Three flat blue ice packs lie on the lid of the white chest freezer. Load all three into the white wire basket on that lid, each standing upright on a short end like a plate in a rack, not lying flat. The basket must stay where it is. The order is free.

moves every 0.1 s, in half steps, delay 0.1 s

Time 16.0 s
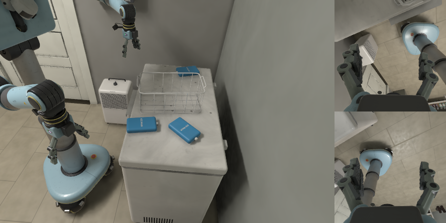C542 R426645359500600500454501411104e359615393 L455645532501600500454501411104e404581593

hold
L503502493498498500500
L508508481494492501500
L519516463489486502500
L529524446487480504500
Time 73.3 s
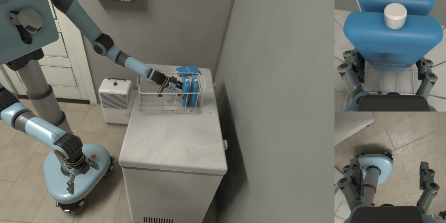C542 R426698359499600501454501411104e356630394 L540687499584553508509500400096e421627515

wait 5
L498498500
hold
L500498500500500500510
hold
hold
L492500500
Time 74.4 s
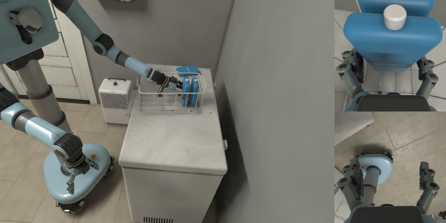C542 R426698359499600501454501411104e356630394 L540687498584553508509500400101e421627515

L482498501
L473480501
L469454500
L471428501498502498500
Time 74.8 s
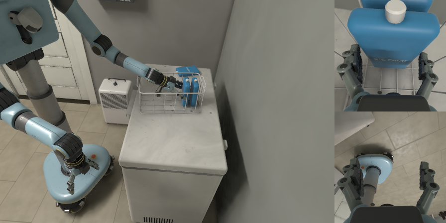C542 R426698359499600501454501411104e356630394 L536684498584553508509500400104e414631519

L479408502498504498500
L495400513499506496500
L511402529497508495500
L522418553497506495500
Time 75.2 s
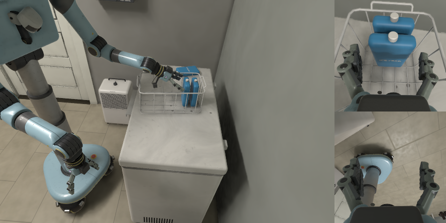C542 R426698359499600501454501411104e356630394 L533666499586552504505499400104e410633528

L530434575496504497500
L536454588498500502500
L541464593499498504500
L545476594503494507500
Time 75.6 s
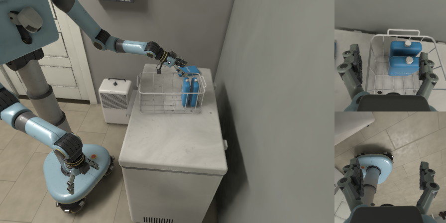C542 R426698359499600501454501411104e356630394 L539654515586552501504497400104e416627543

L545484596504490509500
L540488597504488511500
L534488600504488513500
L525486603503488515500
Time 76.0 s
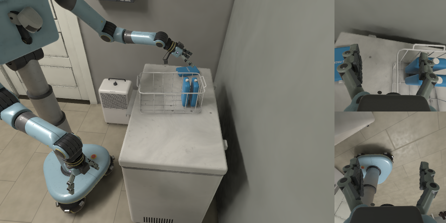C542 R426698359499600501454501411104e356630394 L548650535582557508510499401104e425619549

L519484603503488517500
L511480604501488518500
L502480604499488518500
L495478603497488518500
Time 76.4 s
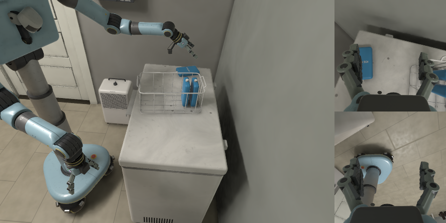C542 R426698359499600501454501411104e356630394 L552646560572568515520502402104e431609556

L489478602497490518500
L485478591495490515500
L481480576495492513500
L485484556496494511500
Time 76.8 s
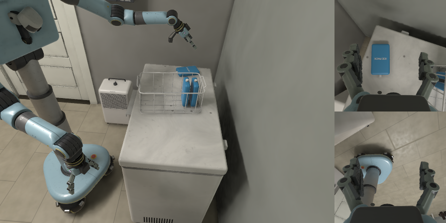C542 R426698359499600501454501411104e356630394 L549643577563575517526501403104e433600563

L488488541498496508500
L492494523
hold
hold
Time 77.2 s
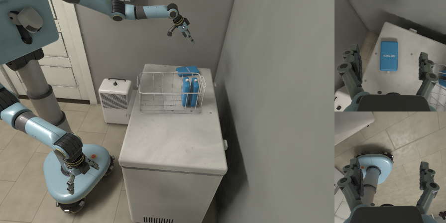C542 R426698359499600501454501411104e356630394 L547641585559578518528501404104e434598565

hold
hold
hold
R500502500 L500502500
R500512500e500512500 L500512500e502512498
